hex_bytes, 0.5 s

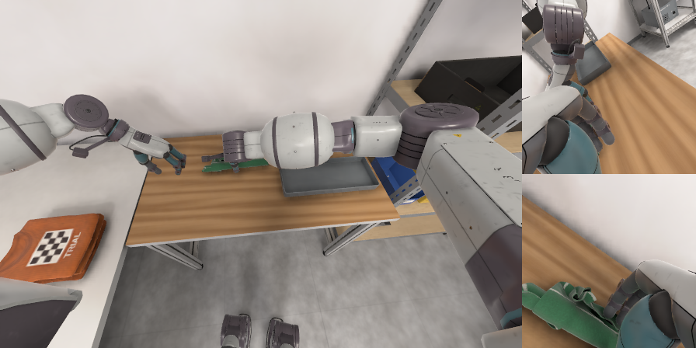R -106 605 479, 0 100 3, -14 -3 99, 49, tips 22 23 153, 30 93 154, 5 93 154. L -328 517 378, 0 100 0, -100 0 -7, 48, tips 22 -24 153, 30 -92 155, 6 -92 154. Camera 1432, 0 82 57, 100 0 0

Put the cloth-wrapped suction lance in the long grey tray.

802803801800800800959800800800800800800800800800800800800800800800998800800800800800800800800800
